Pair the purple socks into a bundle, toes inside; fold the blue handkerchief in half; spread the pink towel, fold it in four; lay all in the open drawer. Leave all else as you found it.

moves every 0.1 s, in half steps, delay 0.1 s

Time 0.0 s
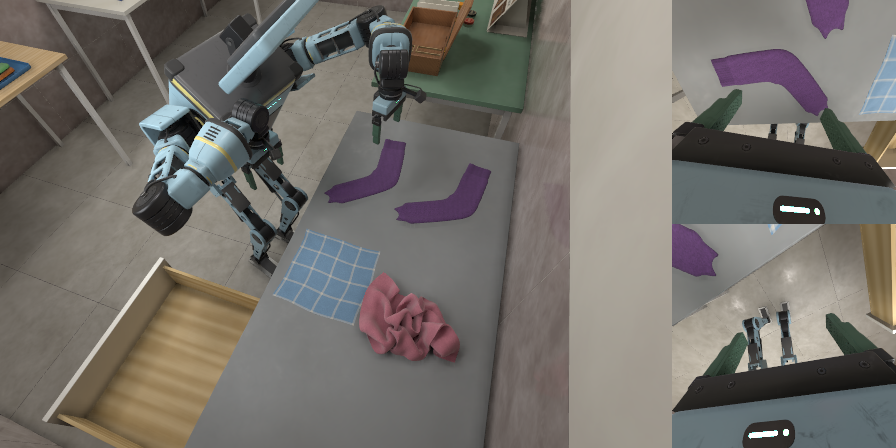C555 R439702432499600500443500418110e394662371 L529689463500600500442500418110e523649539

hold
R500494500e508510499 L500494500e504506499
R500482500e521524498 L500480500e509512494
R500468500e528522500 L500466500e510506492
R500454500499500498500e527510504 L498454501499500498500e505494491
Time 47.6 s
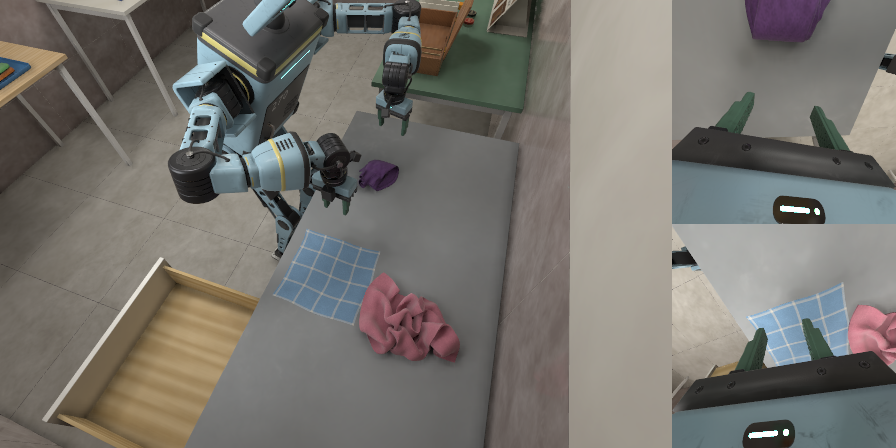C555 R491709404500600500588500453050e418644380 L538714492506600507420500560078e551657567

L452516408503510496500e475508396
L452516410504510495505e467508398
L453520414504510495500e460508399
L454526420506510495500
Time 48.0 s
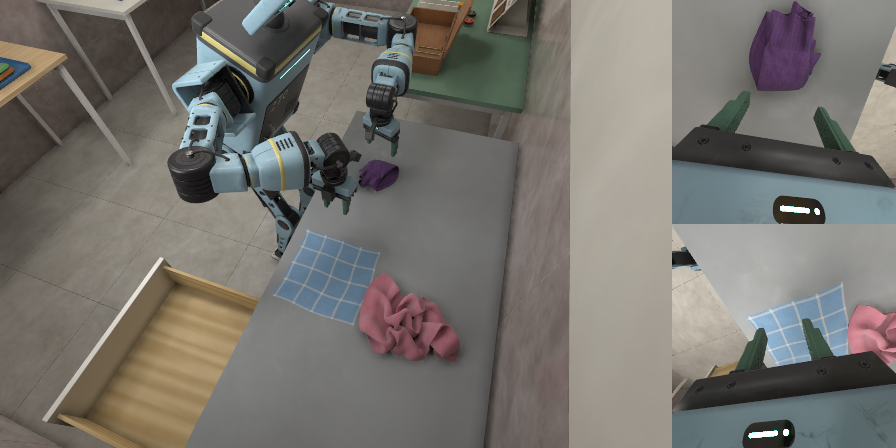C555 R491709404500600500588500453050e418644380 L527718472509599510425500566089e546658544

L458530434511506490500
L462536450513502486500
L466538461515500485500
L470534468513500486500
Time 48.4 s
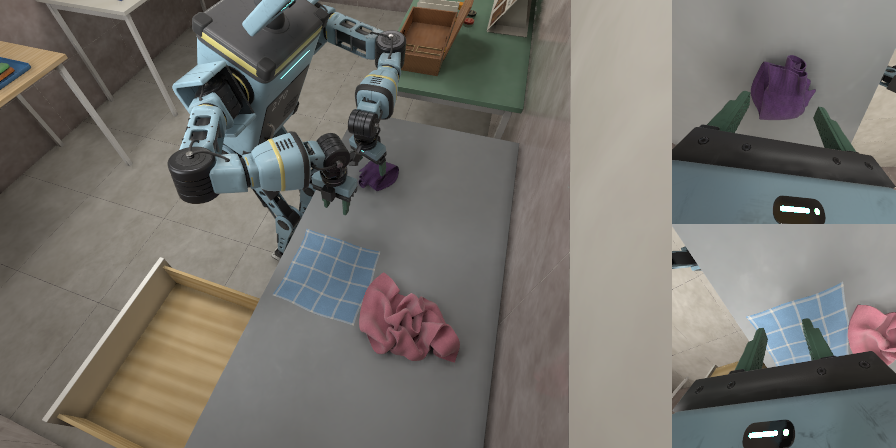C555 R491709404500600500588500453050e418644380 L519724460515597517427500569089e535661524

L482520482507500492500
hold
hold
hold
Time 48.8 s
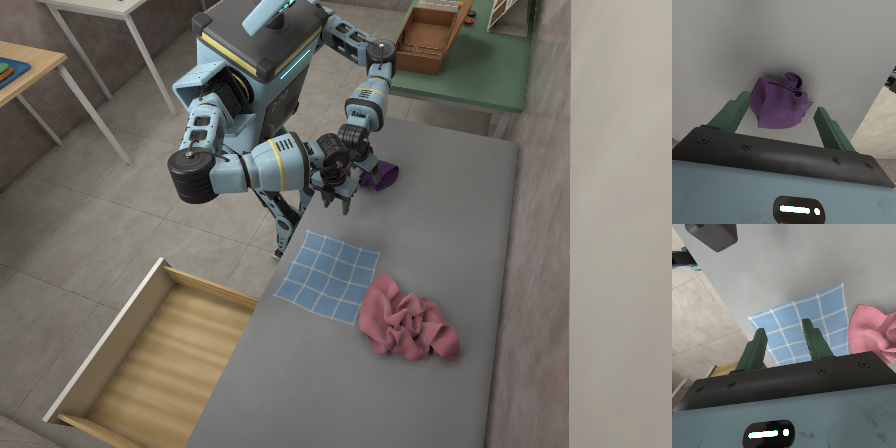C555 R491709404500600500588500453050e418644380 L515729456521595523427500568089e528664515

L501516502
L501530502
L502538504
L503538505500502500500
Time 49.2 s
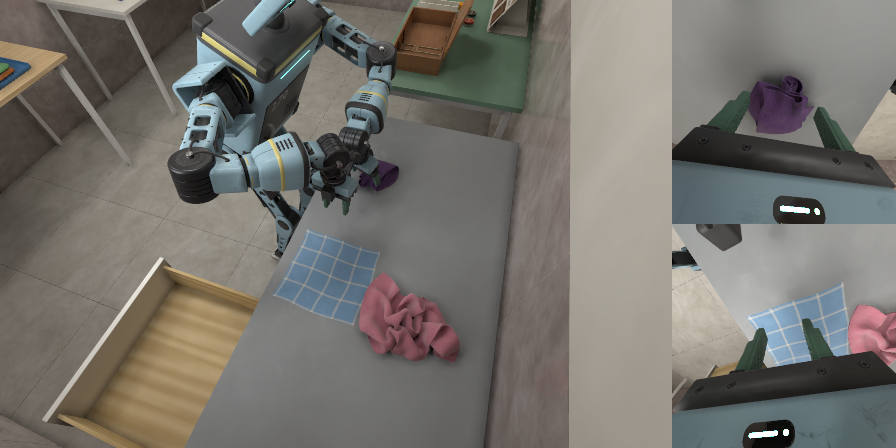C555 R491709404500600501588500453050e418644380 L515733456521595523427500568089e528666516

L501538506e500514504
L500532504e499510503
L501518502
hold
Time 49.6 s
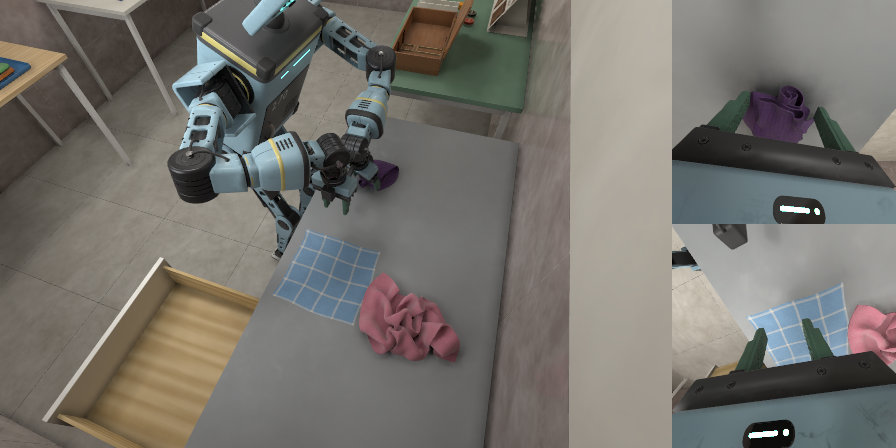C555 R491709404500600500588500453050e418644380 L516740457522595522428500569089e527669516

hold
L500500500498500501460
L500500500498500501460
L500500500500500500460
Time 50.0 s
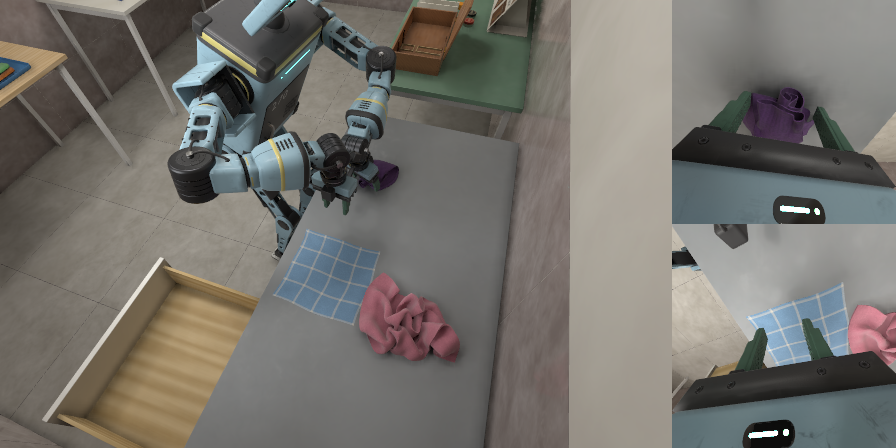C555 R491709404500600501588500453050e418644380 L516740457521595522428500569080e528669516

L498500501500500500460
L498500501500500500460
L500500500500500500490
L500500500500500500490
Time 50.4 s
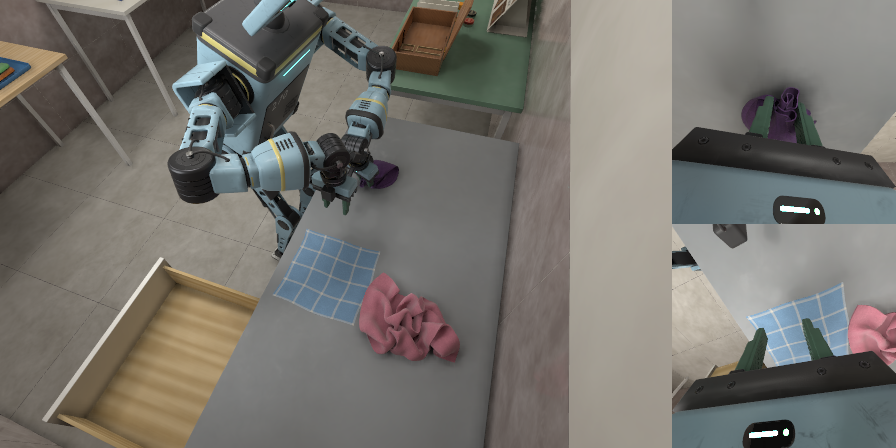C555 R491709404500600501588500453050e418644380 L516740457521595522428500569025e528669516

L500500500500500500490
L500500500500500500490
L500500500500500500490
L500500500500500500490
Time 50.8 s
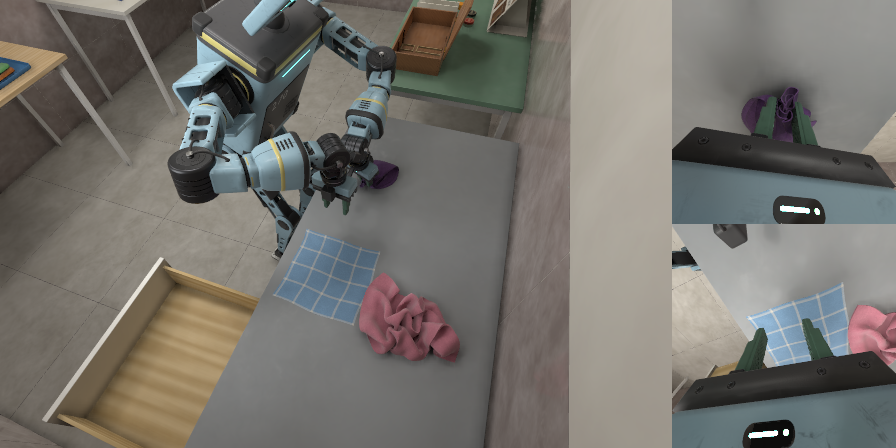C555 R491709404500600501588500453050e418644380 L516740457521595522428500569022e528669516

L500500500500500500494
L500500500500500500494
hold
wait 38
L507480510497500504500
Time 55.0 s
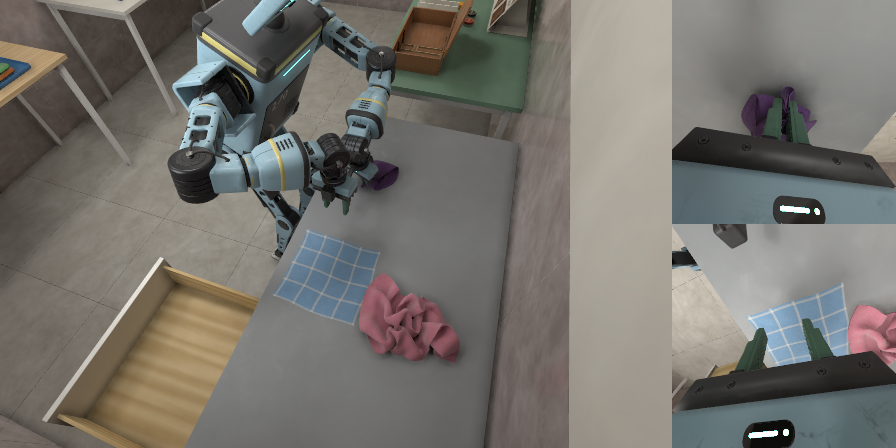C555 R491709404500600501588500453050e418644380 L516740457521595522428500569008e528669516

L516458518493500508500
L525448525488498511500
L526450532486496512500
L530454536485490515500
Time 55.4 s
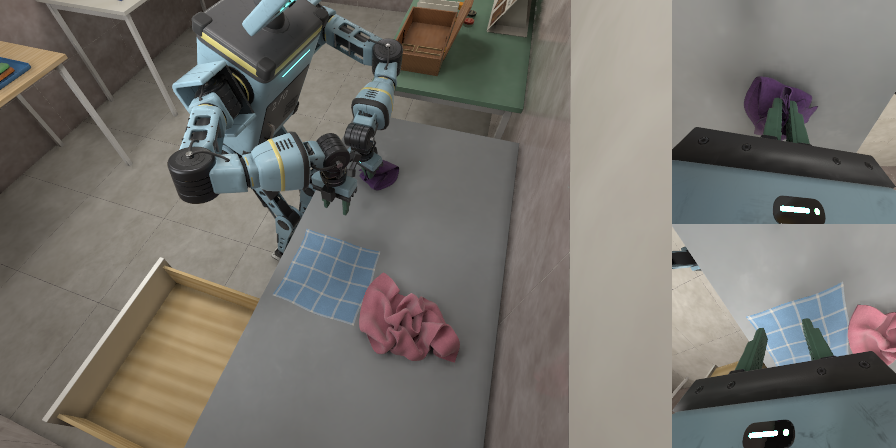C555 R491709404500600501588500453050e418644380 L518735460518597518428500569008e534666523

L535458540482484516500e549484585
L538466546480482517500e547488593
L538470550480482517500
L537480553476482519500
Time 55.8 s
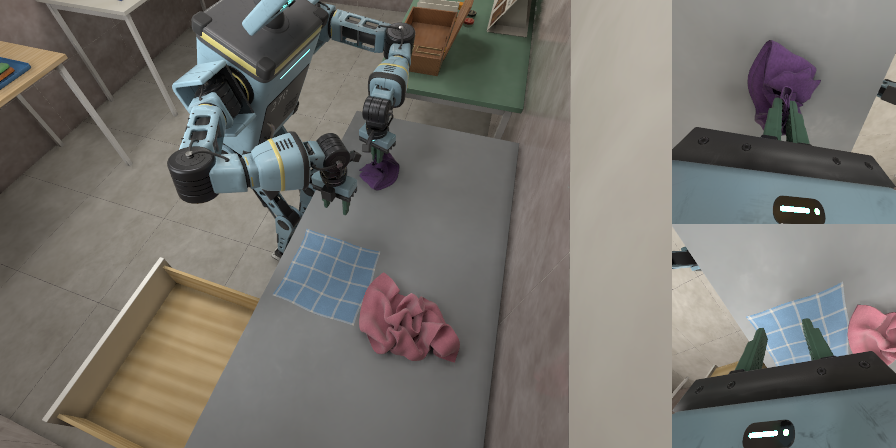C555 R491709404500600501588500453050e418644380 L525725468506600506422501563008e545662541

L537488553474482518500
L534500557473482517500
L532508556473482517500
L528516553474482516500
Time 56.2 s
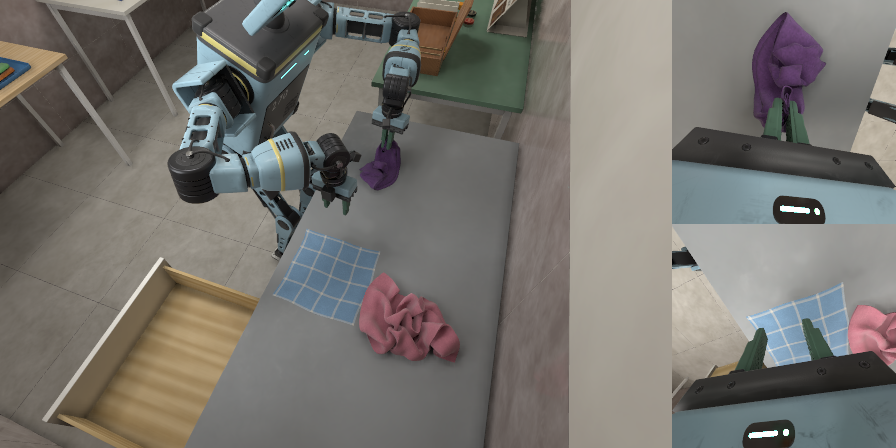C555 R491709404500600501588500453050e418644380 L534721481492598484413501550007e551666566

L526522550475486513500
L522526545476488510500
L519524540480488508500e483518579
L512514523488492507500e489506544
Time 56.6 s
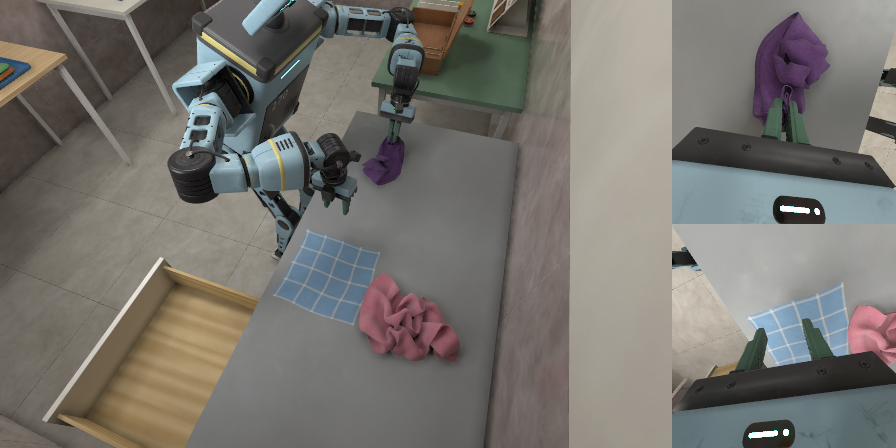C555 R491709404500600501588500453050e418644380 L539726492485592465408501540007e548673589

hold
hold
hold
hold
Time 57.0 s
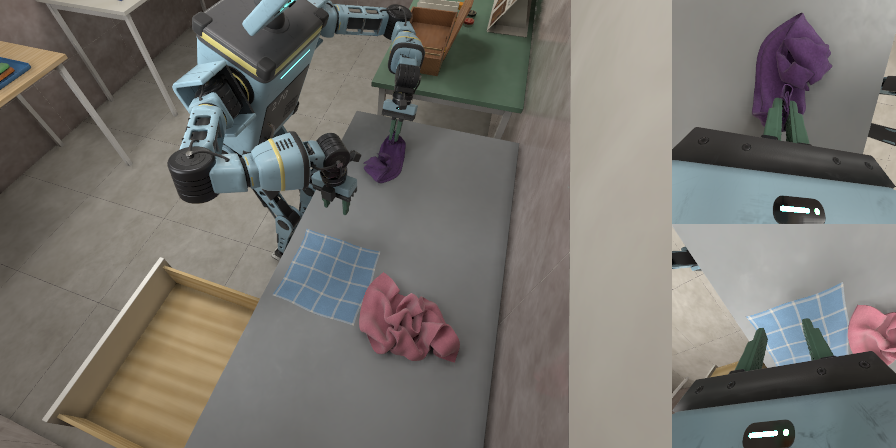C555 R491709404500600501588500453050e418644380 L541727495484590459407500537007e547674594

hold
hold
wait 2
L497498499502502499500
L492492489511510494500
